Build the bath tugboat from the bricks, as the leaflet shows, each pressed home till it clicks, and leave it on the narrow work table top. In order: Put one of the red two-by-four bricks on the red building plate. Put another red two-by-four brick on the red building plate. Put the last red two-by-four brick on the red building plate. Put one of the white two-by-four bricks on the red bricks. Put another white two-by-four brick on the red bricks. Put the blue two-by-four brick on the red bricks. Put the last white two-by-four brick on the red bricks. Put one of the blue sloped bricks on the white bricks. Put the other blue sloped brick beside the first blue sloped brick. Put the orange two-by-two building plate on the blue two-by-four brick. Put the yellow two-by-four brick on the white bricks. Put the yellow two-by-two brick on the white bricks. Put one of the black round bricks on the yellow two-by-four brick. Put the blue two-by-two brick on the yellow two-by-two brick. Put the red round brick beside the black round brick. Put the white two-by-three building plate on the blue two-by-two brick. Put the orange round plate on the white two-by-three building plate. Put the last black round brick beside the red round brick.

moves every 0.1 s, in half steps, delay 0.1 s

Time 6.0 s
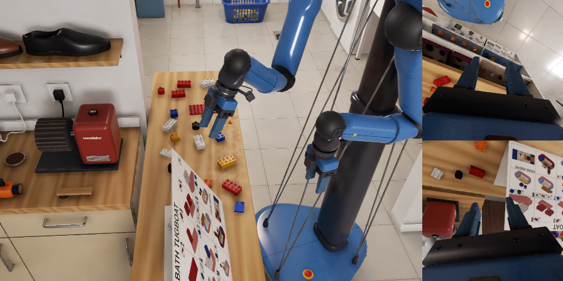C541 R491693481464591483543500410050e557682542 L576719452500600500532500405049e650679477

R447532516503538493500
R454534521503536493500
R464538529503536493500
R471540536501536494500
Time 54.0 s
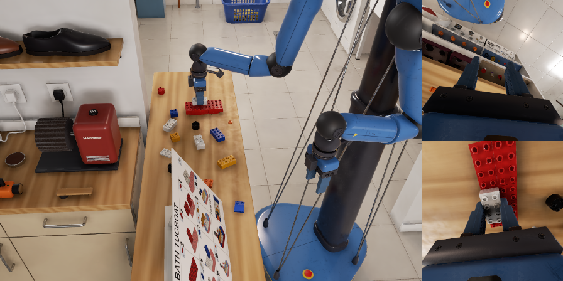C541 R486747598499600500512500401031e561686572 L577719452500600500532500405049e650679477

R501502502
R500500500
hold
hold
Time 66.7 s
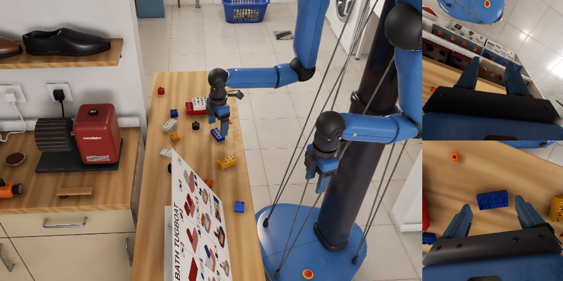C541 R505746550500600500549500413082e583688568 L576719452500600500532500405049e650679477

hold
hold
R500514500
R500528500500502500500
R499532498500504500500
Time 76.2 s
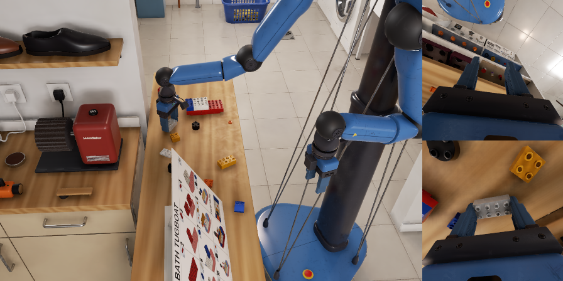C541 R456754565500600500455500411063e533676566 L576719452500600500532500405049e650679477

R500470500
R501456502
R505448504500498500500
R527446517500490500500
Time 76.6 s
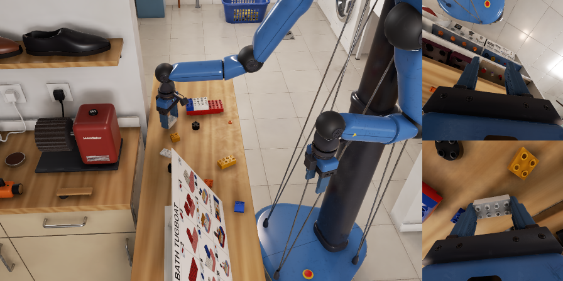C541 R456747565500600500455500411063e536677566 L576719452500600500532500405049e650679477

R552450534500480500500
R571464550499472498500
R585476559500468497500
R590480563502466499500
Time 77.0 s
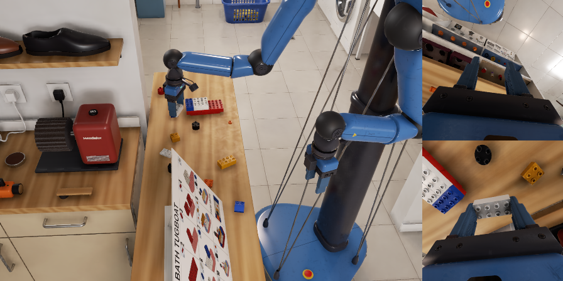C541 R468737574500600499471499404063e550683569 L576719452500600500532500405049e650679477

R589480561502466499500
R589484561502466499500
R589492561502466499500
R580512556500470497500
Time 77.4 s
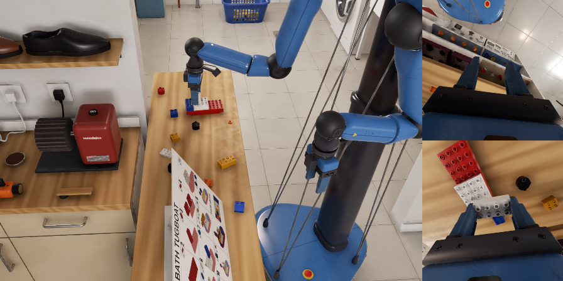C541 R487733587499600500496500400063e567687569 L576719452500600500532500405049e650679477

R566530546500474497500
R540536528502484499500
R515532511
R501520502
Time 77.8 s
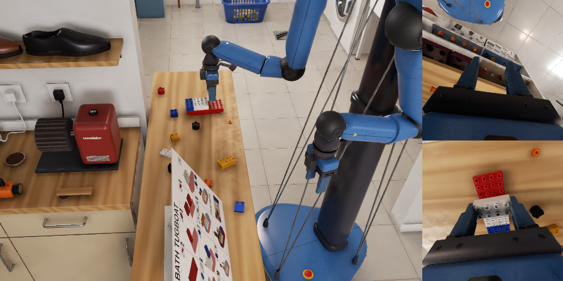C541 R499739595500600500512500401063e574688568 L576719452500600500532500405049e650679477

R500506500500500500500
hold
hold
R500512500
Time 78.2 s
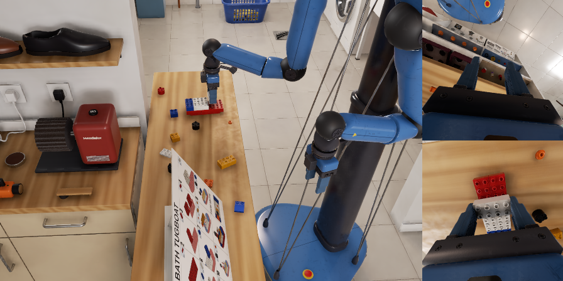C541 R499740595500600500512500401063e574688568 L576719452500600500532500405049e650679477

R500522500
R499524498
R497520500
R497512500
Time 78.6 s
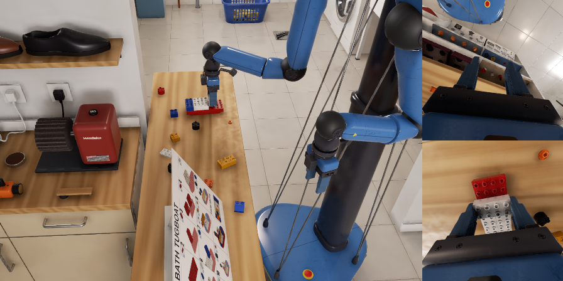C541 R499745595500600500512500401063e574688568 L576719452500600500532500405049e650679477

R500506500
R500508500
R500514500
R500522500
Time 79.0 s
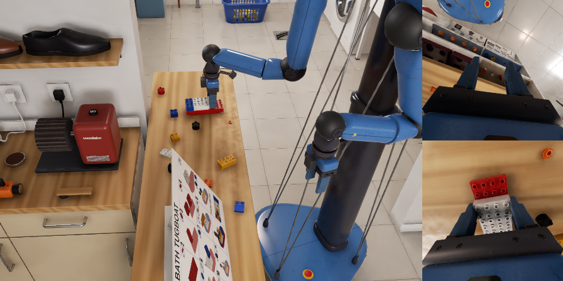C541 R499747595500600500512500401063e574688568 L576719452500600500532500405049e650679477

R500530500
R500516500
R500502500
R500500500
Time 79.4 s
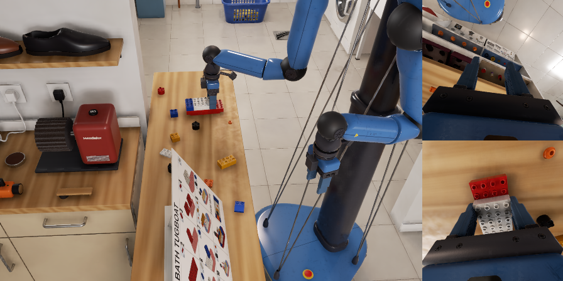C541 R499748595500600501512501401063e574688568 L577720452500600500532500405049e650679477

hold
hold
hold
R502498499499500498512
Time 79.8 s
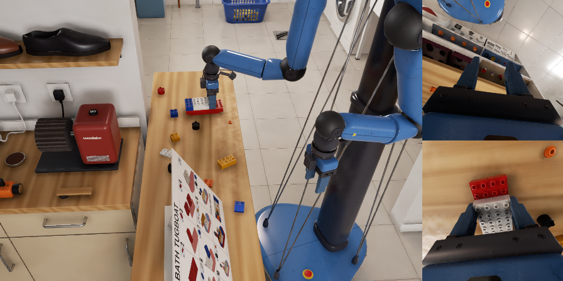C541 R499748595500600500512500401063e574688568 L576719452500600500532500405049e650679477

hold
hold
R500500500
R500492500 L497500492
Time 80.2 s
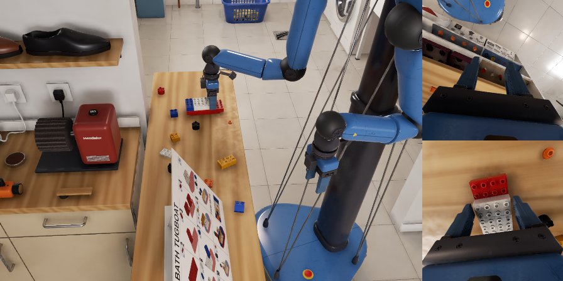C541 R499747595500600500512500401075e574688568 L576719452500600500532500405049e650679477

R502478499 L492500481500502500500
R502462496 L477502462500506500500
R503448488500498500500 L462504441500508500500
R509446464500496500475 L452508424500510500500
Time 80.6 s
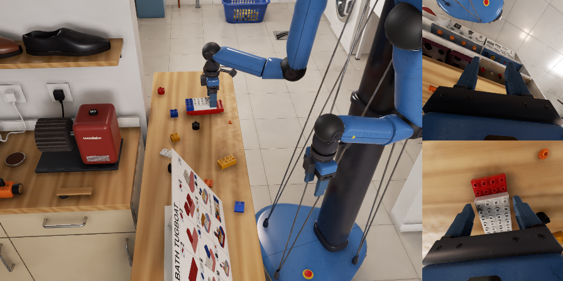C541 R499741594500600500512500401075e574688568 L572720446500600500529500404049e640683478

R518454430500496500500 L447512413500512500500
R533460409500494500500 L446516408500512500500
R546460407500492500500 L446522408497512500500
R563458420499490498500 L447528410497512500500
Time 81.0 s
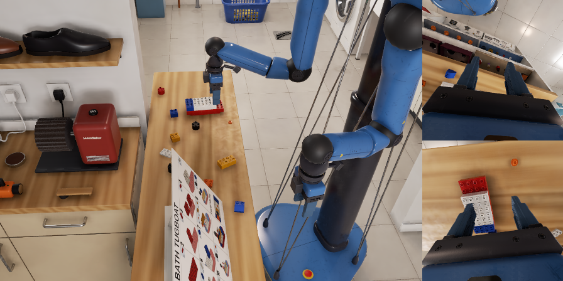C541 R504731579500600501516501401055e584688566 L560723427500600501521501402049e620687470

R577456439497490500500 L448532414498512501500
R588460451497490500500 L449534416498512501500
R596470455499488498500 L447536417498512501500
R595480454499488498500 L446538415500510500500
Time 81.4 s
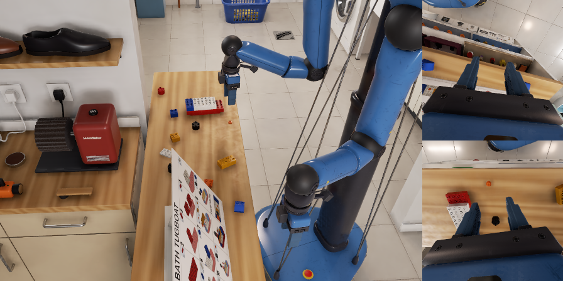C541 R522722565500600500524501403050e601685568 L549730407500600500512500401049e605687458

R588488451499490498500 L448538414500510500500
R573494457499492498500 L445536414498512501500
R549500469499494498500 L445532414498512501500
R525502484 L447530417498512501500
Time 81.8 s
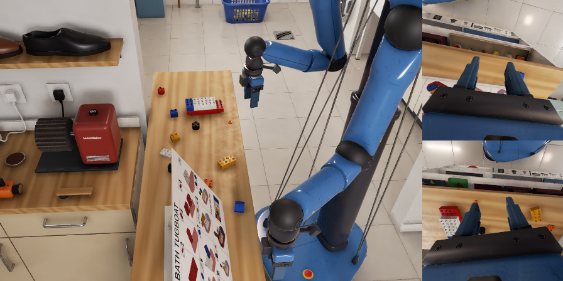C541 R539719556500600501531501405050e614680577 L537739388500600501503501400049e591683442

R508500494 L448528422498510501500
R502500499 L458526439497508500500
L475522462497506500500
L488516484
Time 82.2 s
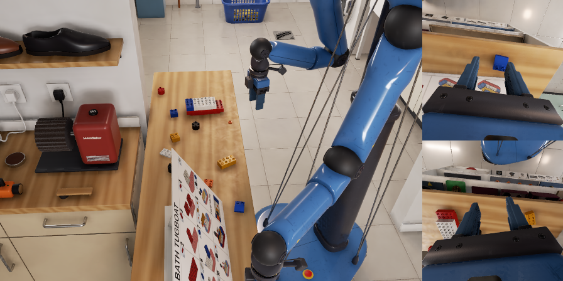C541 R541719554500600500532500405050e615679578 L527745373501600501496501400049e580675430

R503500500
hold
hold
hold
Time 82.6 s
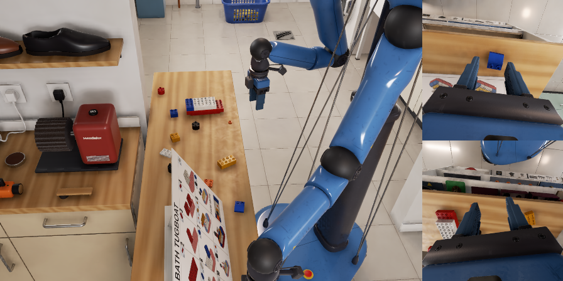C541 R541719554500600500532500405050e615679578 L527746372500600500495500400049e580674429

L496508495501502502500
L496516491501504502500
L497522492
L498528497500502500500
